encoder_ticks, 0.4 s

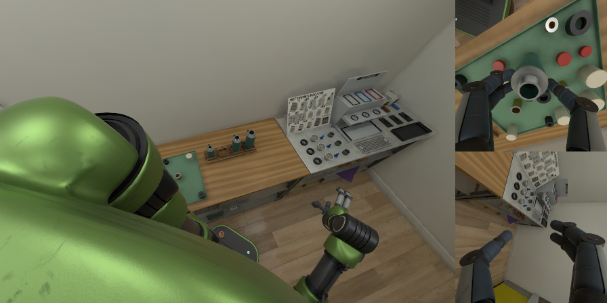R joints 5 -20 143 0 -100 1, 459 -254 383, 89 -9 -45, 45 -4 89, 62, tips 0 -40 146, 12 39 147, -12 39 147. L joints 79 -21 110 -22 -55 -144, 108 527 130, 0 0 -100, -29 96 0, 47, tips 0 32 145, 12 -33 147, -12 -32 147. Torso joints 816. Base. Head 31 58. Camera 91 36 1008, 46 27 -84, 51 -86 0
2102,1815,3678,2044,915,2054,62,0,-40,146,12,39,147,-12,39,147,2942,1810,3304,1798,1421,405,47,0,32,145,12,-33,147,-12,-32,147,816,0,0,2048,2395,2703

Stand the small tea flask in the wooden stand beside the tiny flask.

2103,1815,3678,2044,915,2054,62,0,-40,146,12,39,147,-12,39,147,2930,1809,3362,1791,1354,417,32,0,15,140,12,-18,144,-12,-17,144,816,0,0,2048,2394,2703
